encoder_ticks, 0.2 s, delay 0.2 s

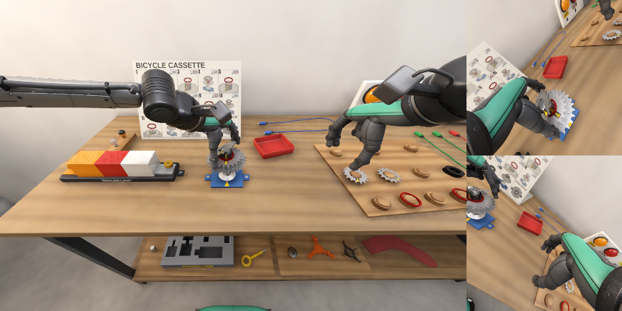R joints 118 84 -84 137 -99 80 -131, 414 -240 1053, 0 0 -100, 100 9 0, 60, tips 15 9 124, 24 84 125, 6 85 125, -10 40 66, -21 39 59. L joints 126 45 -111 119 79 -45 55, 485 21 996, 0 -16 -99, -86 50 -8, 94, tips 15 8 124, 23 -101 126, 6 -101 125, -10 -41 66, -22 -39 59. Torso joints 217. Base. Head 0 33. Camera 157 0 1274, 74 0 -67, 0 -100 0
3387,3005,1088,3609,924,2962,560,60,15,9,124,24,84,125,6,85,125,-10,40,66,-21,39,59,3487,2563,780,3403,2943,1533,2671,94,15,8,124,23,-101,126,6,-101,125,-10,-41,66,-22,-39,59,217,0,0,2048,2049,2423

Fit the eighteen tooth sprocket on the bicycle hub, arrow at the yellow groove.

3387,3006,1087,3609,924,2961,560,60,15,9,124,24,84,125,6,85,125,-10,40,66,-21,39,60,3404,2629,833,3342,3170,1607,2473,94,15,7,125,23,-102,125,6,-101,125,-10,-41,66,-22,-40,59,217,0,0,2048,2049,2423
